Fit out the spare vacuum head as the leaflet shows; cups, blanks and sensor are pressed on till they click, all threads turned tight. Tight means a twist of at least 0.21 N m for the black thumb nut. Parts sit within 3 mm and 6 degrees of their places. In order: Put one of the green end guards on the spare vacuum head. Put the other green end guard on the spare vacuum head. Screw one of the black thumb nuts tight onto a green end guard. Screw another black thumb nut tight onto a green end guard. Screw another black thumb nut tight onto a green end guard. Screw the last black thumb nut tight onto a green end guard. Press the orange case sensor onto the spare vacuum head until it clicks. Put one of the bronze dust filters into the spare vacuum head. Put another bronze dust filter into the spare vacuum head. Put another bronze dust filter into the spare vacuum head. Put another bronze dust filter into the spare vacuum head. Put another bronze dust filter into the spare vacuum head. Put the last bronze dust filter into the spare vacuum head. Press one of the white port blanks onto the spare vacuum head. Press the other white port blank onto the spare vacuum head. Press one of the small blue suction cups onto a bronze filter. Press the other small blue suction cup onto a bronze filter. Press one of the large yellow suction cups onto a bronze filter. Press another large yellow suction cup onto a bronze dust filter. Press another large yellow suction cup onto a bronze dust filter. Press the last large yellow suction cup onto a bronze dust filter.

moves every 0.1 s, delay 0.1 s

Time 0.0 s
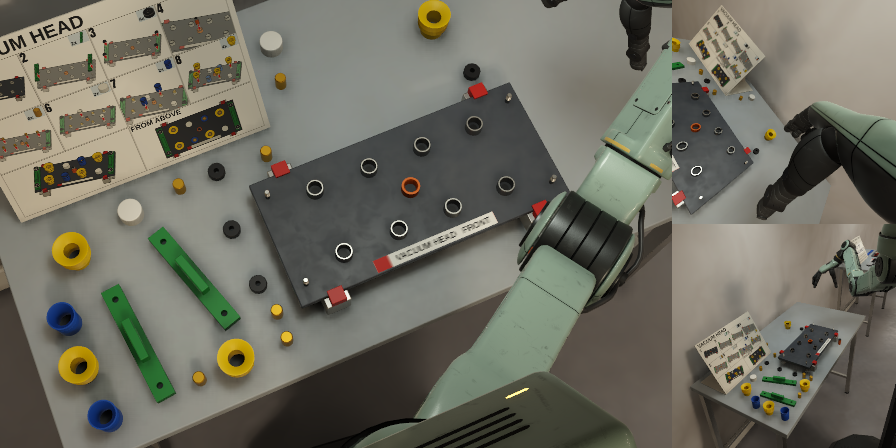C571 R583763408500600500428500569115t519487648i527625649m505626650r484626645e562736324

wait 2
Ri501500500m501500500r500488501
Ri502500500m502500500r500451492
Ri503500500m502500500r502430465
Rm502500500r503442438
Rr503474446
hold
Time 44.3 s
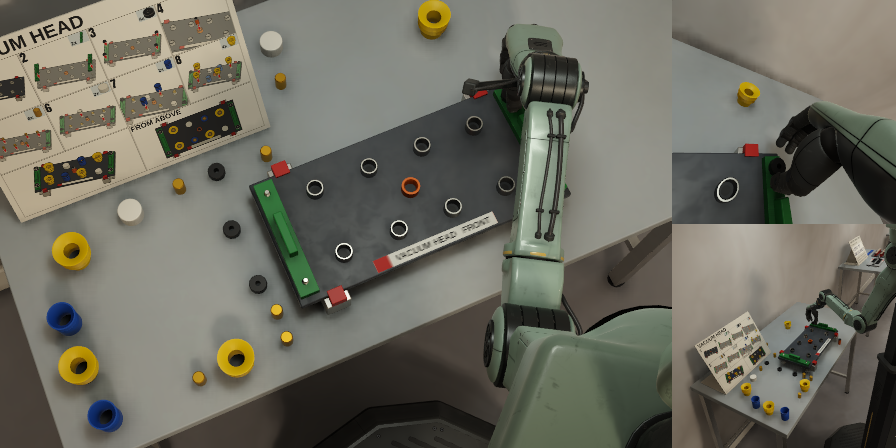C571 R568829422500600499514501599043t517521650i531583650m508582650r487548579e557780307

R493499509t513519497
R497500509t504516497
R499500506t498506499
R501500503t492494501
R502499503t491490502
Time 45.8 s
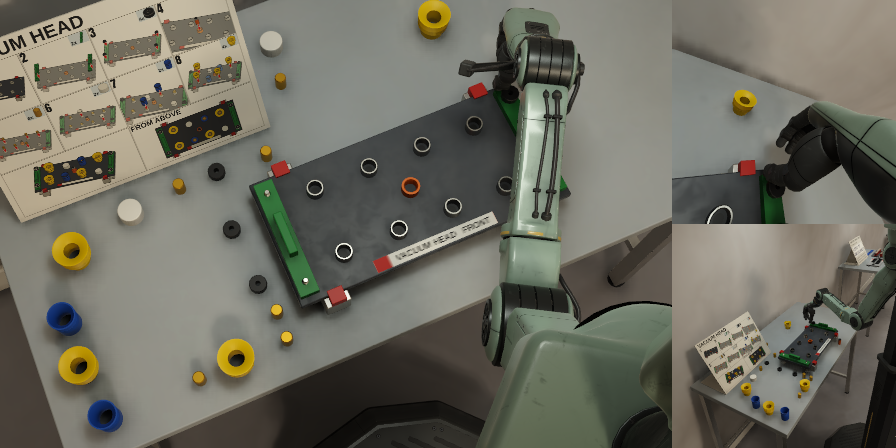C571 R567828429499600500517500598035t526529649i531583650m508582650r487548579e558778313

R504501500500498499500t478498498
Rt479500498
Rt479500497
Rt479501497
Rt479501497
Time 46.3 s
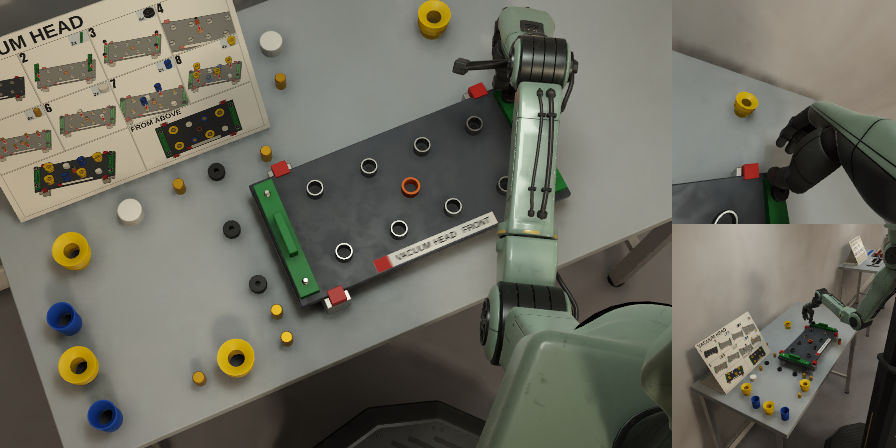C571 R566828429499600500517500598036t522528649i531583650m508582650r487548579e557778313

R503500499500497498500t478502497
R497497501500496498500
R498491501500496498500t480502497
R503483499
R507487484t497499500
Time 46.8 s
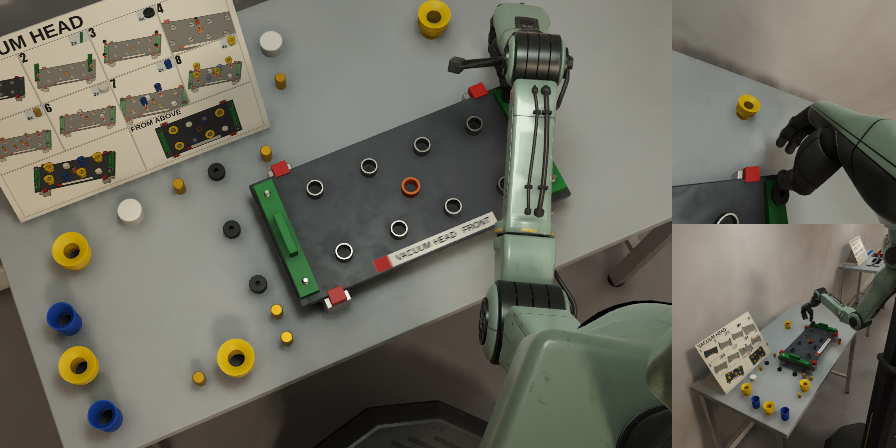C571 R565825429501600500514500599033t502530646i531583650m508582650r487548579e557778313

R512495468t513499502
R509501470t517499503
R504504483499499500500t514500502
R502510494499493500500
R502517500500487500500
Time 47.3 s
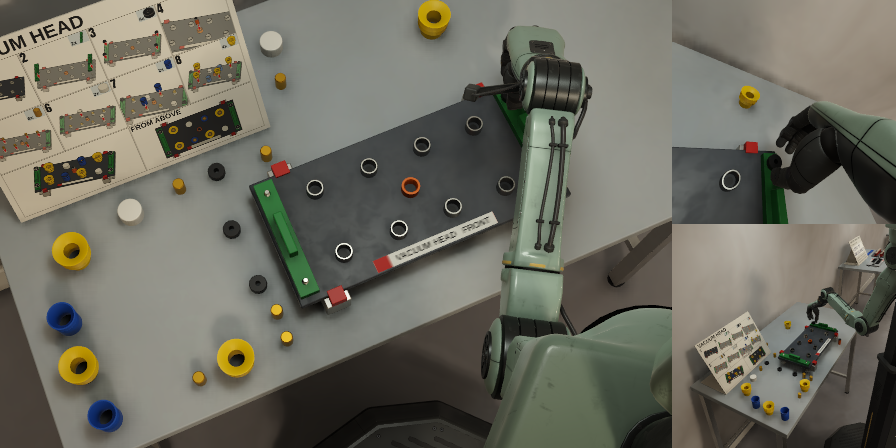C571 R568825418501600500509500600034t519529649i531583650m508582650r487548579e558781304

R502514500500489500500
hold
hold
hold
R498500501500495501500t500502500i500498500
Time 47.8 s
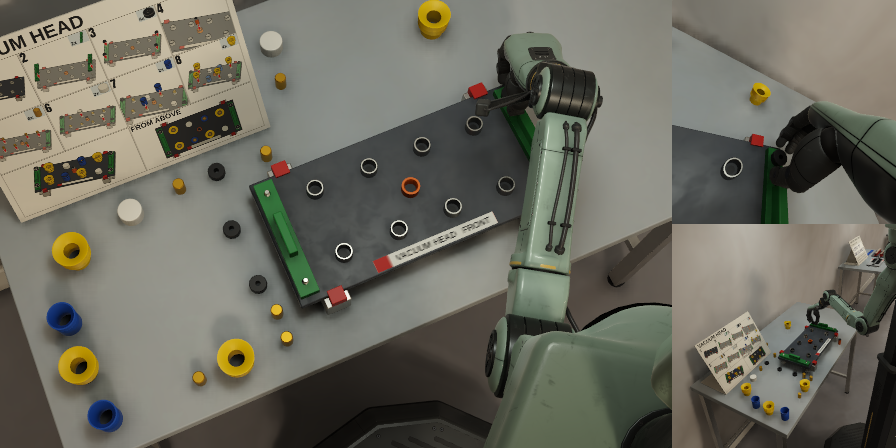C571 R569829418501600500499500600034t519530649i531583650m508582650r487548579e559781304

R498501502499489501500t500505500i500495500m500496500
R499500502499487501500t500506500i500494500
R500500501500487501500t500502500i500494500m500496500
R501500500500487501500t500500499i500494500m500496501
R500500500500488500500i500494500m500496500
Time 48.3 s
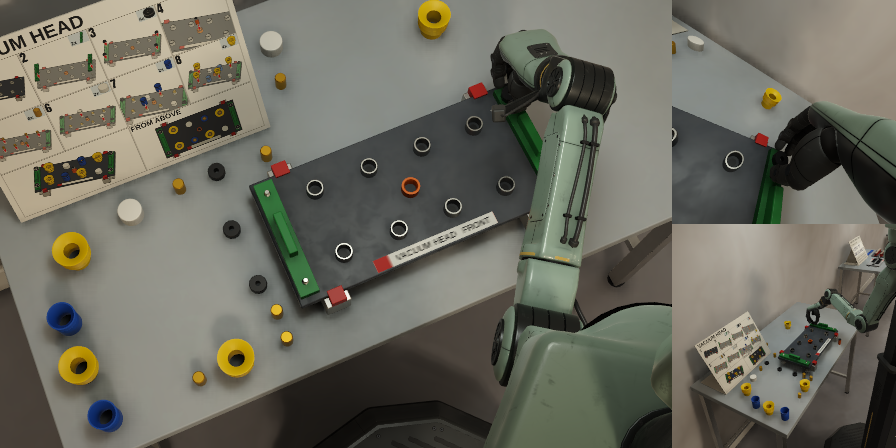C571 R568829419500600500476500597025t520532649i531575650m508577650r487548579e561780307

R500499501500493500500i500494500m500495500
R500500500m500494500
Ri500500499m500495500
Rm500495500
Rt501512497i498491497m500495497r500500499
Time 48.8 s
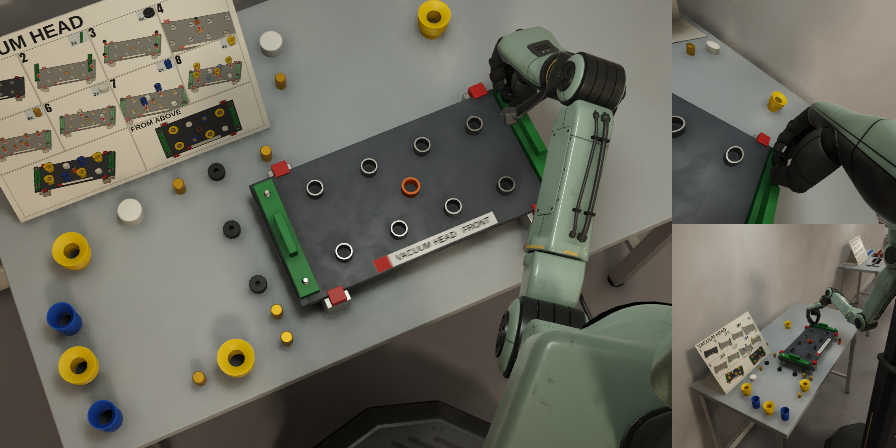C571 R568829419500600500470500595022t520531648i531572650m508572651r487548579e562779308

Rt502524493i497485495m499489494r500500497
Rt503534488i496481493m499484491r500500496
R500500499500501500500
R501500499500506500500t502526492i498485495m499488494r500500497
R501500500500512500500t503524493i498486496m499489495r500500497
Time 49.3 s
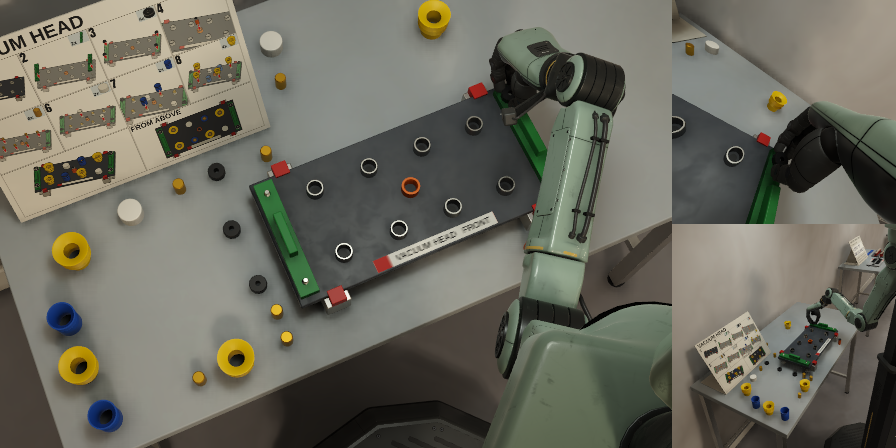C571 R568829419500600500474500597018t519534648i531570650m508571649r487548575e561780308

R500500500500515500500t503527492i497484495m499487494r500500497
R501500500500515500500t505531490i496484494m499485493r500501497
R501500499500515500500t507532488i497483493m499484492r500501497
R501500499500515499500i497484493r500501497
R501500500500515499500t510532489r500501497
